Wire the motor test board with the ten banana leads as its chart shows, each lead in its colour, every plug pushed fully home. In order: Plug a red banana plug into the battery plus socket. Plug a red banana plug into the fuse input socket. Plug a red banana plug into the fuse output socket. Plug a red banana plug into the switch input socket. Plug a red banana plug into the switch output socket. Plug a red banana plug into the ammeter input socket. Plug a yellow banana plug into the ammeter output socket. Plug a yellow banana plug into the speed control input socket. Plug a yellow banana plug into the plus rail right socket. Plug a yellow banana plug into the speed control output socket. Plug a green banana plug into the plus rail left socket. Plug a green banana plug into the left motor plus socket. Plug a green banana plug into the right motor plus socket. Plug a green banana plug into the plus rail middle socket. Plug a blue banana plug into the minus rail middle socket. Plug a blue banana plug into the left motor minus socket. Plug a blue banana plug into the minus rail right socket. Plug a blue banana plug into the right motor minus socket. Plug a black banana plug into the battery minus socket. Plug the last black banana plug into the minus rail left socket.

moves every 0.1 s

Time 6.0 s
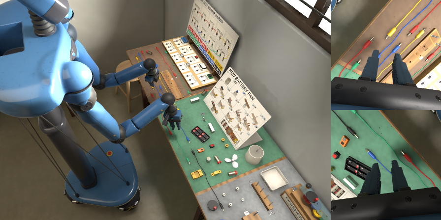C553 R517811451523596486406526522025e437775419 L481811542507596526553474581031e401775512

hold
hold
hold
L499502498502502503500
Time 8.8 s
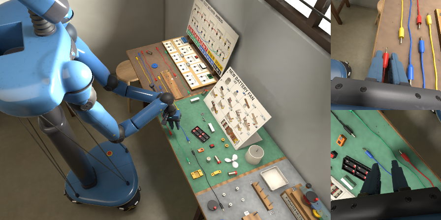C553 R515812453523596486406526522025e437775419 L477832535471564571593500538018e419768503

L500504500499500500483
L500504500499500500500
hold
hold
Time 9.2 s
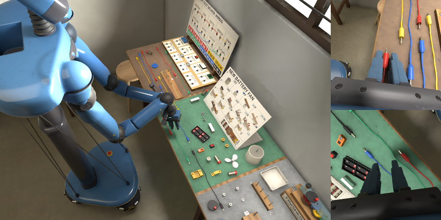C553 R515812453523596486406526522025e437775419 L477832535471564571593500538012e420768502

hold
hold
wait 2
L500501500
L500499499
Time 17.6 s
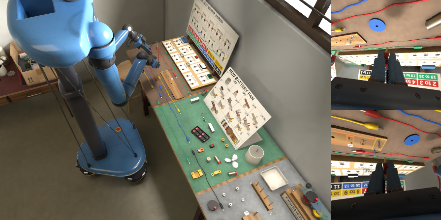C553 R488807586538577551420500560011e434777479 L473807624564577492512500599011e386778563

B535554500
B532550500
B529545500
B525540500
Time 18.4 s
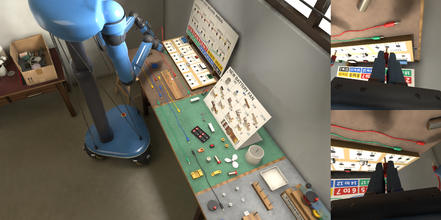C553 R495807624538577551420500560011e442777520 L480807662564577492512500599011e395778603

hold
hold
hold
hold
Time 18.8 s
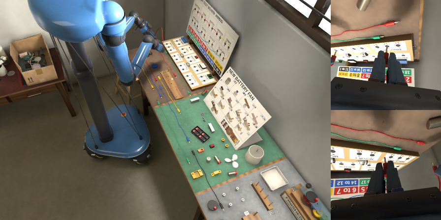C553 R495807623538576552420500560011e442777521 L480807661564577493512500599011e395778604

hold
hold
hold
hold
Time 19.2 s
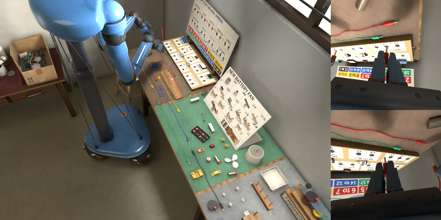C553 R495807624538577551420500560011e442777521 L480807662564577492512500599011e395778604

hold
R506500503 L507500501
R513502509 L516502503
R523504517 L527503506
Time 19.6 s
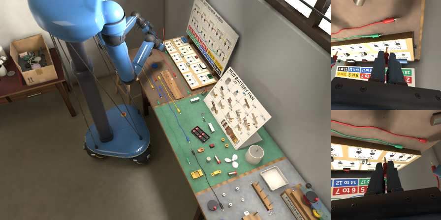C553 R499808626538577552420500560011e444777523 L485808662564577492512500599011e396778606

R531504523 L537504508
R536504526 L542505509
R538505527 L545505510
R539505526 L545504509
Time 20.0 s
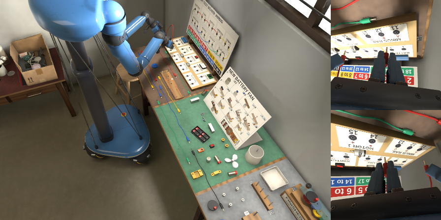C553 R515810638538577551420500560011e452772536 L504810666563577492512500599011e406777616

R538504526 L544504509
R535505525 L542505508
R532506523 L539506507500499499500
R525509519500499500500 L530508505
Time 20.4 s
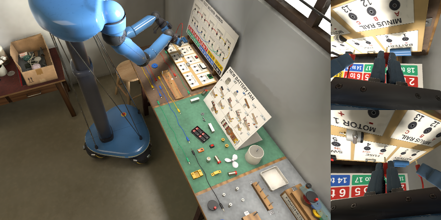C553 R531813648538577552420500560011e464763549 L522813670564577492511500599011e419774625

R517511514 L521511503
R509513509 L513513501
R504513506 L508513500501500500500
R502510504 L505510499
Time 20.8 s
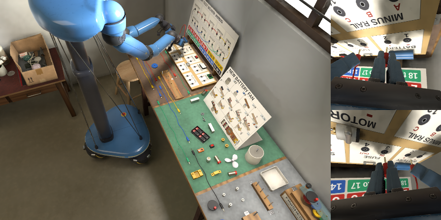C553 R535819652538577552419500559011e469757556 L527819670564577493511500599011e425772628

R502506503 L503506499
R501504501 L501503500
hold
hold
hold
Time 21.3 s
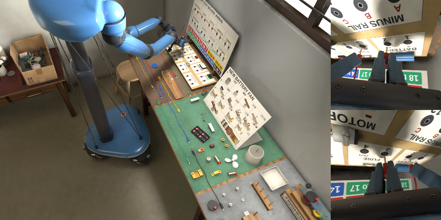C553 R535820653538577552419500559011e470756558 L528820670564577493511500599011e425772628

hold
R499502500 L500502500
R499505500 L500504500
R500506500 L500505500
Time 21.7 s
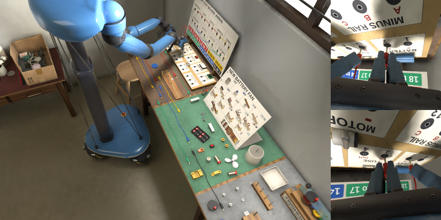C553 R535821653538577552419500559011e470756558 L528821670564577493511500599011e425772628

R500506500 L500506500
R500506500 L500507500
R499506499 L499507500
R499505499 L499505500
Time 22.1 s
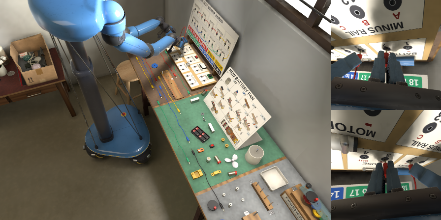C553 R535823653538576552419500559011e471755559 L528823670565576493511499599011e426771628

hold
hold
R499508499 L499508500500500502500
R499512498498500502500 L498512500500500503500
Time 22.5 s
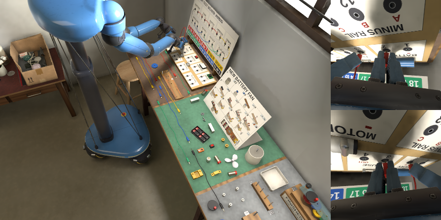C553 R535825653538576552419500559011e471754559 L528824670564576493511499599011e426771628

R499515498 L498514500
R498516498497500502500 L497516500500500503500
R498516498 L497516500
L498513500499500504500
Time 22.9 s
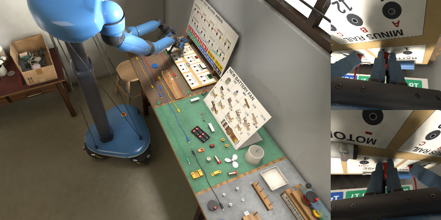C553 R535826653538576552419500559011e472752561 L528826670565576494511499599011e426771628

hold
hold
R499506499499500501500 L499506500499500502500
R500502500500500501511 L500501500499500501511
R500500500 L500500500
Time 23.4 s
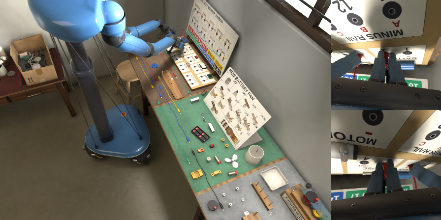C553 R535826653538576552419500559011e471754559 L528826670565576493511500599011e426771628

hold
hold
hold
R500500500
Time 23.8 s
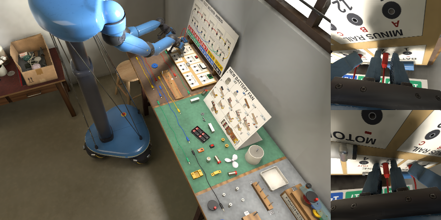C553 R535826653538577552419500559022e471753560 L528826670564577493511500599022e426771628

L500499499
R498496497 L497496500
R495491493 L492491501
R489486486 L483486501
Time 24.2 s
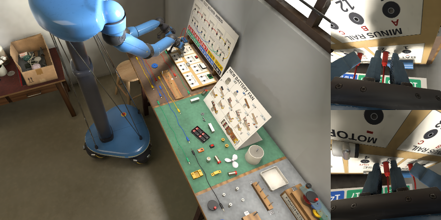C553 R534825652538577552419499559022e470756557 L527825670564577493511500599022e425772628

R484482479500500499500 L474482502
R478485470 L463485503
R473489463 L455489504
R469494458 L448493505
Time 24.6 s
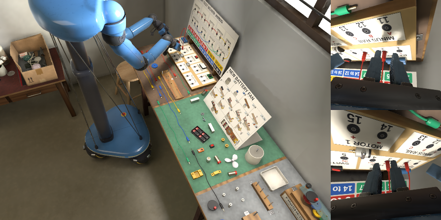C553 R525818639538576552419500559022e459769542 L511818672564577493511500599022e414775623

R468496456 L446496505500500500509
R469497454499500500500 L450497503501501501500
R474495452497500501500 L457495500502501503500
R486493450494499501500 L471492493504502505500
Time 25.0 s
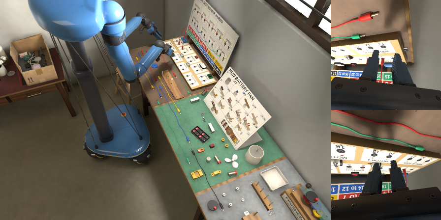C553 R513816622538577551419501559022e446776522 L492816673563577494511499599030e403778615

R498491448491498501500 L484490486506504508500
R507489445488498502500 L495488481507505510500
R513487444486497502500 L501487479508505511500
R515487444485497502500 L503487478508505512500
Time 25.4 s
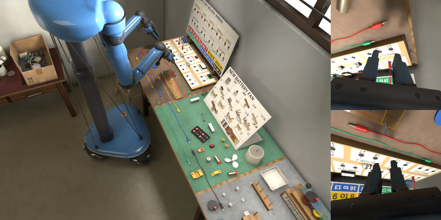C553 R513811598535584541418507556022e442778514 L486811667553585498517491598031e401778611

R515487444485498502500 L503486478508505512500
R515486444485498502500 L502485478508505511500
R515485444485497502500 L502486478508505511500
R515486445485497502500 L503486479508505511500
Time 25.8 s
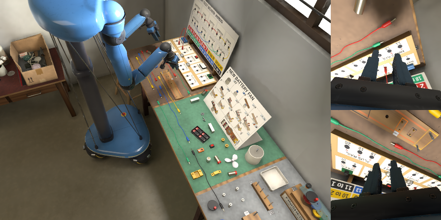C553 R519805574531592523415516550022e443778512 L487805657538592506527483595031e403778611

R514487450486498502500 L503487481507504510500
R511490463489499501500 L502491485505503507500
R507494475493499501500 L501494490503502504500
R504497487496499500500 L500497496502501503500
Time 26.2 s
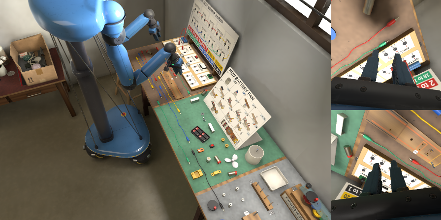C553 R524800555528596508413522544022e445778513 L488800649526596514534477591031e406778612

L500499499
hold
hold
hold
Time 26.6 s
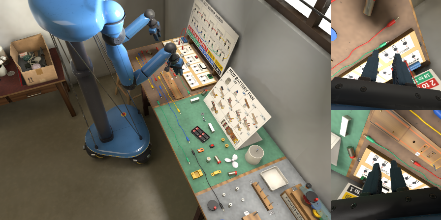C553 R525800553528596506413523543022e445778513 L488800649524596515535477591031e407778612

B495505501
B486513502
B478521502
B473526503
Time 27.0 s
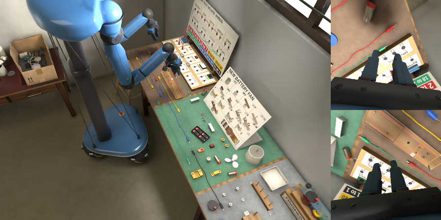C553 R519801556528596507412523542022e439778516 L482800651524596515535477591031e400778615

B473526503
B477522502
R502501499 B486513501
hold
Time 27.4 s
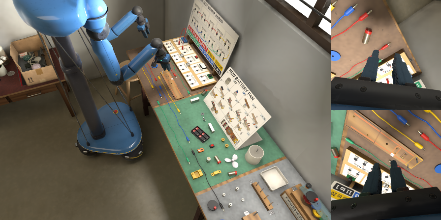C553 R504799563529595506412524542022e426778521 L466799658525596515534477591031e387778620

hold
hold
hold
hold
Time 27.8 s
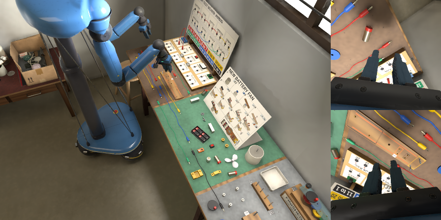C553 R507800562528596507412523542022e427778521 L469800657524596515534477591031e387778620

hold
hold
hold
hold
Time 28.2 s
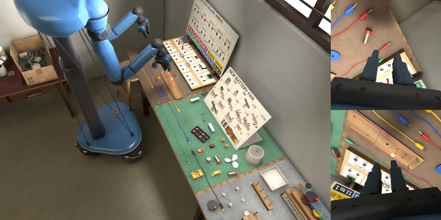C553 R505800563529596506412523542022e427778521 L467800658524596515534477591031e387778620

hold
R499500500 L499501500
R498505501e500507500 L498506501e500507500
R499514500e500515500 L499514500e500515500
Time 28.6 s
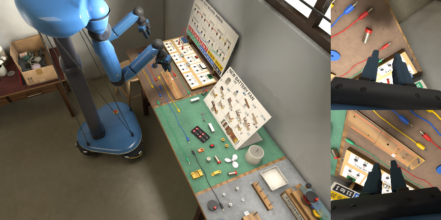C553 R505801562529596507412523542022e427779521 L467801658524596515534477591031e387779620

R500521500e500520500 L500521500e500520500
R501523500e499521500 L501522500e499521500
R501520500e500521500 L501520500e500521500
R500513500e501516501 L500513500e501516501
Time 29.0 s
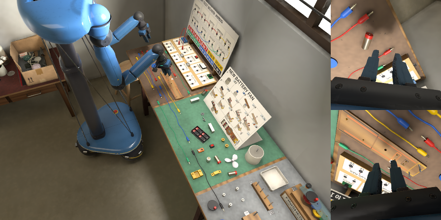C553 R505811562528596506412523542022e427788521 L468810658524596515534477591031e387788620

hold
hold
hold
hold
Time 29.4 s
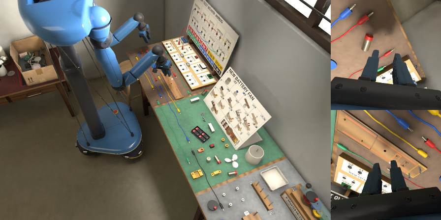C553 R505812562528596507412523542022e427789521 L467811658524596515534477591031e387789620

hold
R503500503 L502502500502502503500
R507500507 L504504501505505507500
R513501513499499500500 L507506502508508513500
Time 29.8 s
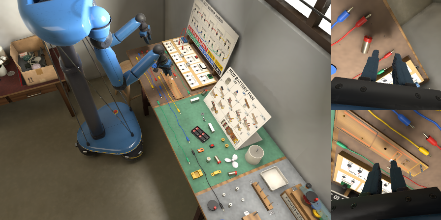C553 R507812565528596506412523541022e428789522 L469813658518596519541475588031e389789620

R518502517 L510508502510511518500
R521501520 L513510503512513520500
R522501521499499500500 L513511503513514521500
R522501521 L512510503514514522500
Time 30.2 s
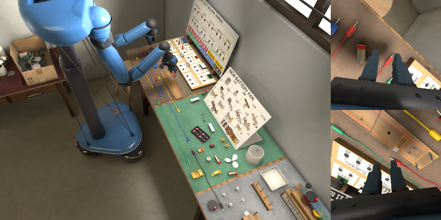C553 R517813573528596505411524540022e437787528 L474817659493593536565477573031e402786621

R520500521499499500500 L512509503514514522500
R518500519 L513510502513514521500
R516500516 L514510502513514521500
R510500510 L513510502513513521500
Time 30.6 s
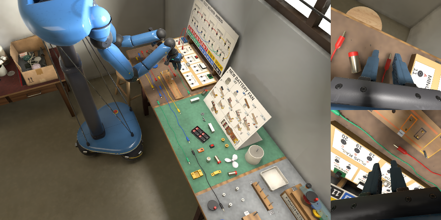C553 R524813581528596504411524539022e446783535 L480822660474578558584489553031e414782620

R505500505500499499500 L512509501512512519500
L509507501509509514500
R500499500500500500500 L505504500505506509500
L502502500502504504500
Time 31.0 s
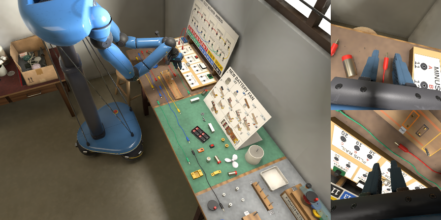C553 R525813582528596504411524538022e447783536 L483825661468564570591500541031e422778617

hold
hold
hold
hold
L501503501500500500487
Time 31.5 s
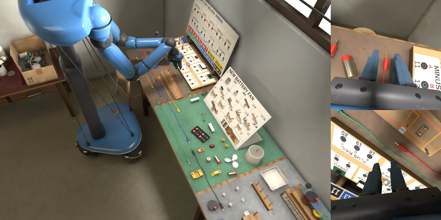C553 R525813582528596504411524538022e447783536 L483825661469564570591500541031e422778617

L502507501
L503509501
L502510501500500499500
L501509501
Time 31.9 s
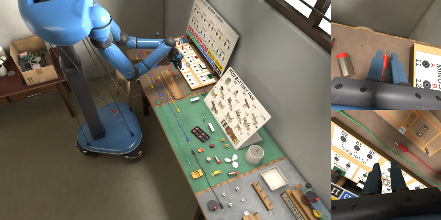C553 R525813582528596504411524538022e447783536 L484829661469564570591500541018e424777617

L500509500
L500508500
L500508500
L500504500500500500500
